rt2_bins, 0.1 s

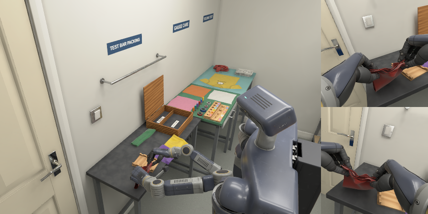R 578 -110 915, 44 45 -78, 88 -3 47, 0, tips 13 36 125, 20 50 126, 4 51 126, -13 47 121, -28 49 109. L 582 -11 914, 39 -49 -78, -88 3 -47, 0, tips 16 -37 126, 23 -51 126, 4 -53 127, -13 -47 122, -28 -49 109. Base. Camera 65 734 1831, 41 -78 -48, -88 -47 1

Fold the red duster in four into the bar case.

0 128 128 131 128 128 128 255 128 128 128 128 128 128 128 128 128 128 128 128 128 128 128 128 128 131 128 128 128 255 128 128 128 128 128 128 128 128 128 128 128 128 128 128 128 128 128 128
